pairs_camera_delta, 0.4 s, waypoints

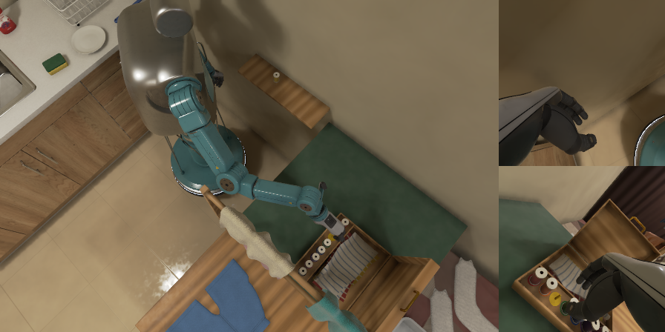R 302 236 1286, 11 40 91, 74 58 -34, 37, tips 15 21 124, 21 73 126, 4 73 126. L -190 -457 2014, -15 58 80, -57 61 -55, 30, tips 15 -24 124, 21 -69 125, 4 -69 125. Base. Camera 2226, -6 -35 -94

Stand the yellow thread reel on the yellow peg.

R: position x=+27 y=-155 z=+22 rotation rx=-3.5 ry=-7.9 rz=-21.2 grip=+1 thumb thumb_x=-1 thumb_y=+0 thumb_z=+0 index index_x=+0 index_y=+1 index_z=+0 middle middle_x=+0 middle_y=+1 middle_z=+0 | L: position x=+0 y=+0 z=+0 grip=+1 thumb thumb_x=+0 thumb_y=+0 thumb_z=+0 | base forward=+0 left=+0 turn_left=+0.0
